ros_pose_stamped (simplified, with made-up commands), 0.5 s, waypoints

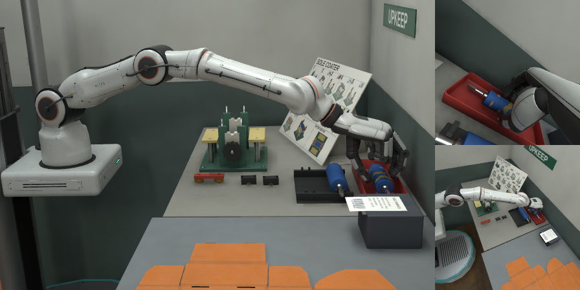R 965 -204 43, 25 -1 -97, 97 -4 25, 44, tips 22 34 177, 34 99 178, 9 100 178, -15 61 79, -31 60 72. Base. Camera 669 -1569 532, -9 96 -28, 100 8 -5
pose: {position: {x: 0.9647, y: -0.2038, z: 0.0427}, orientation: {x: 0.717, y: 0.685, z: 0.091, w: 0.091}}
gripper: {position: 0.0440}
thumb: {thumb_x: 0.0215, thumb_y: 0.0341, thumb_z: 0.1766}
index: {index_x: 0.0340, index_y: 0.0991, index_z: 0.1778}
middle: {middle_x: 0.0090, middle_y: 0.0995, middle_z: 0.1775}
ring: {ring_x: -0.0145, ring_y: 0.0609, ring_z: 0.0794}
little: {little_x: -0.0312, little_y: 0.0596, little_z: 0.0724}
base: {forward: 0.0000, left: 0.0000, turn_left: 0.000}

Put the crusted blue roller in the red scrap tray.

pose: {position: {x: 0.9644, y: -0.2038, z: 0.0504}, orientation: {x: 0.717, y: 0.685, z: 0.091, w: 0.090}}
gripper: {position: 0.0459}
thumb: {thumb_x: 0.0217, thumb_y: 0.0322, thumb_z: 0.1765}
index: {index_x: 0.0340, index_y: 0.0993, index_z: 0.1778}
middle: {middle_x: 0.0089, middle_y: 0.0998, middle_z: 0.1776}
ring: {ring_x: -0.0144, ring_y: 0.0580, ring_z: 0.0898}
little: {little_x: -0.0302, little_y: 0.0568, little_z: 0.0802}
base: {forward: 0.0000, left: -0.0001, turn_left: 0.000}
